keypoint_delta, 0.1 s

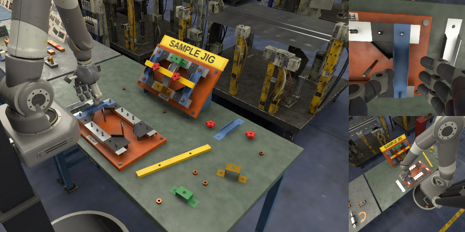R -373 699 1063, -2 100 5, -70 -5 71, 45, tips 0 -35 175, 30 33 178, 0 33 178, -30 33 178. Base. Camera 812, 1 60 80, 100 -1 0

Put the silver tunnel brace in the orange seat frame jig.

R477498535511501486489500510t500492500i500508500m500508500r500508500 B500500500
